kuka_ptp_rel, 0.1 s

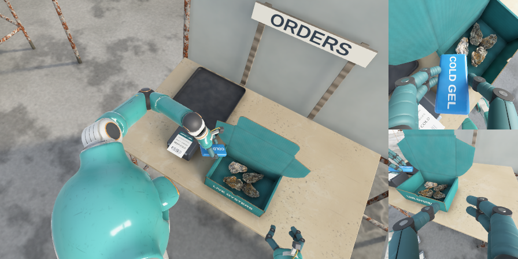R joints 25 45 12 109 86 -76 56, 495 -255 1004, 49 71 -50, 83 -56 0, 50, tips 0 -34 145, 12 33 147, -12 33 147. L joints 50 49 -30 131 55 -100 144, 428 146 952, 40 -18 -90, -27 -96 7, 51, tips 0 35 146, 12 -31 147, -12 -35 147. Torso joints 477. Base. Camera 81 -283 2031, 25 44 -86, 91 -40 5

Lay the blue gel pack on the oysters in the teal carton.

R: GRIP(49.9)
L: PTP_REL {A1 3.04, A2 -3.91, A3 -3.34, A4 -4.28, A5 -3.45, A6 -0.27, A7 0.42}
L: GRIP(35.7)
